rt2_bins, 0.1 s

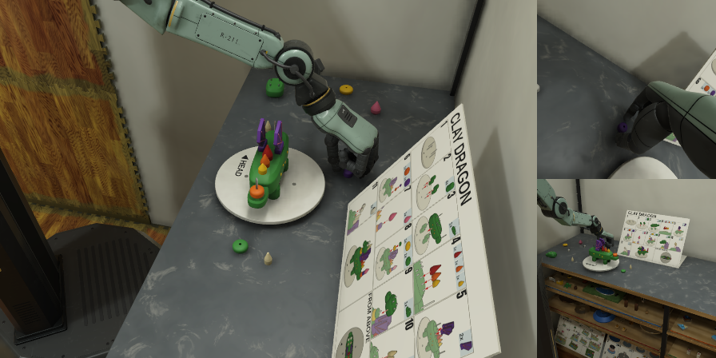R 661 -339 22, 0 0 -100, 71 -70 0, 17, tips 20 31 148, 20 81 150, 8 53 90, -13 48 80. Base. Camera 251 -992 715, 24 68 -69, 94 -34 -1

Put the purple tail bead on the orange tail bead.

0 128 128 128 128 128 128 218 128 128 128 128 128 128 128 128 128 128 128 128 128 128 128
